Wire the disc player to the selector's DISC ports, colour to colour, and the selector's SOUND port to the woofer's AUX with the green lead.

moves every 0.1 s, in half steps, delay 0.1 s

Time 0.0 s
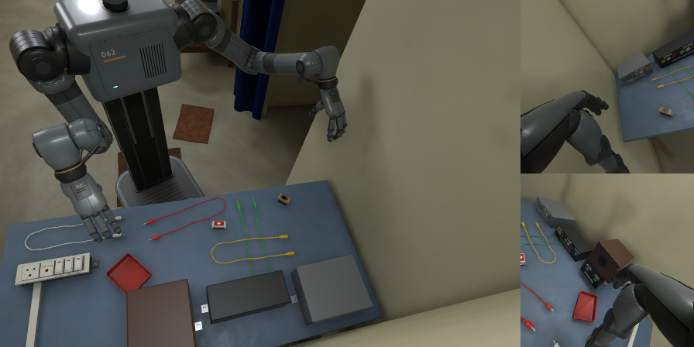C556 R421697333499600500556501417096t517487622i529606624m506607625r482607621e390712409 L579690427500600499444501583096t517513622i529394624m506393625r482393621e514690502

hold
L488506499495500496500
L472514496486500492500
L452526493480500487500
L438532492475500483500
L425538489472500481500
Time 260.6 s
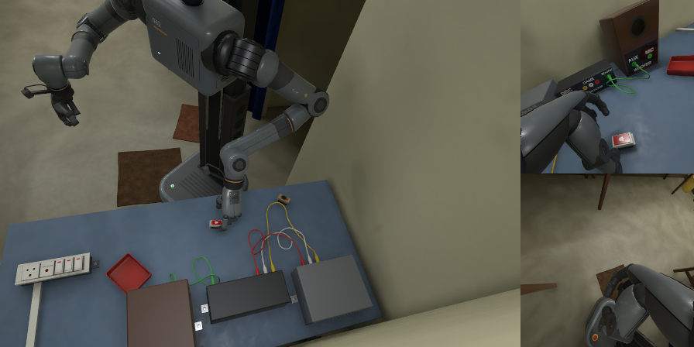C556 R365721424539583460440556557006t517530608i525562609m506544575r487540567e364689517 L498740357476597498471495595039t516492616i527415617m506457574r487459566e568677443

L498484499
L501496498
hold
hold
hold
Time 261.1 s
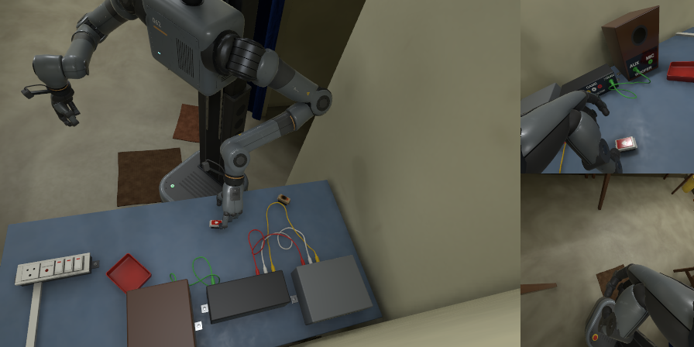C556 R365721424539583460440556557006t517530608i525562609m506544575r487540567e364689517 L498736357476597498471495595039t516492616i527415617m506457574r487459566e570675442

hold
hold
hold
hold
hold
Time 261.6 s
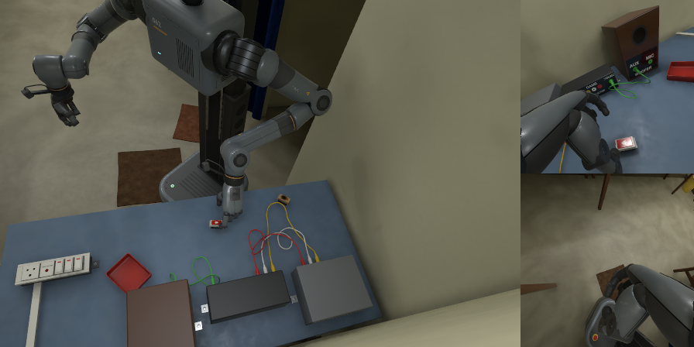C556 R365721424539583460440556557006t517530608i525562609m506544575r487540567e364689517 L498736357476597498471495595039t516492616i527415617m506457574r487459566e570675442

hold
hold
hold
hold
hold
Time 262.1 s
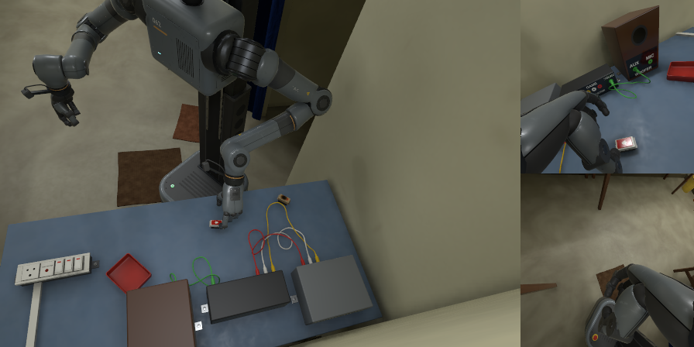C556 R365721424539583460440556557006t517530608i525562609m506544575r487540567e364689517 L498736357476597498471495595039t516492616i527415617m506457574r487459566e570675442

done
